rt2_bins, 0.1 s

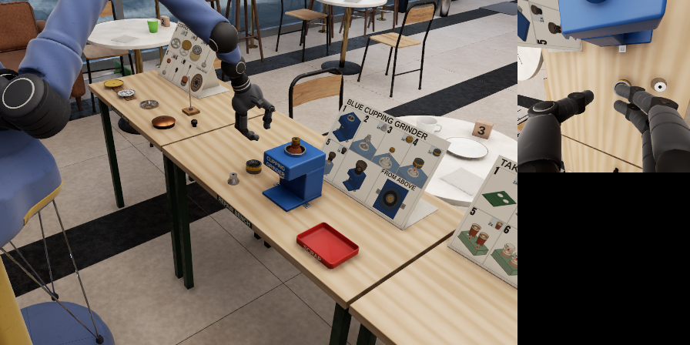R 605 -645 964, 31 -23 -92, -75 54 -39, 35, tips 0 -29 176, 15 29 178, -15 29 178. Base. Camera -725 -1130 1683, 79 29 -53, 36 -93 2

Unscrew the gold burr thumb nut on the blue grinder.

0 124 122 137 140 117 91 197 128 124 129 128 131 129 128 131 129 128 128 128
